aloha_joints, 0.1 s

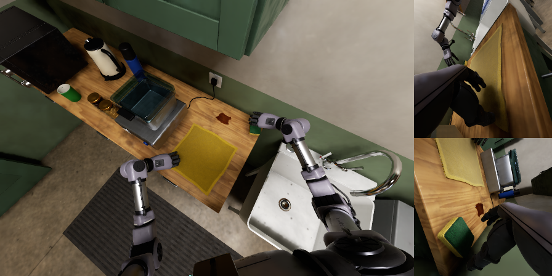R joints 1 35 99 62 -54 -80, 523 -401 991, 52 -17 -84, 39 92 5, 88, tips 15 -5 125, 25 98 125, 5 98 125, -15 99 122, -38 93 108. L joints 1 2 102 50 -88 -105, 439 140 932, 40 -20 -89, 23 97 -11, 59, tips 15 -10 124, 24 -84 126, 5 -84 125, -14 -83 122, -36 -84 110. Torso joints 624. Base. Camera 216 -14 1712, 37 -9 -92, -24 -97 0
[0.026, 0.040, 1.781, 0.875, -1.536, -1.832, 0.61, 0.015, -0.010, 0.124, 0.024, -0.084, 0.126, 0.005, -0.084, 0.125, -0.014, -0.083, 0.122, -0.036, -0.084, 0.110, 0.019, 0.617, 1.721, 1.079, -0.949, -1.392, 0.92, 0.015, -0.005, 0.125, 0.025, 0.098, 0.125, 0.005, 0.098, 0.125, -0.015, 0.099, 0.122, -0.038, 0.093, 0.108, 0.624, 0.000, 0.000, 0.000]

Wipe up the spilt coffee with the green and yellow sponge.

[0.051, 0.049, 1.759, 0.882, -1.569, -1.822, 0.62, 0.015, -0.010, 0.124, 0.024, -0.083, 0.126, 0.005, -0.084, 0.125, -0.014, -0.084, 0.122, -0.036, -0.084, 0.110, 0.018, 0.617, 1.721, 1.079, -0.948, -1.392, 0.91, 0.015, -0.005, 0.125, 0.025, 0.098, 0.126, 0.005, 0.098, 0.125, -0.016, 0.099, 0.122, -0.038, 0.096, 0.106, 0.624, 0.000, 0.000, 0.000]
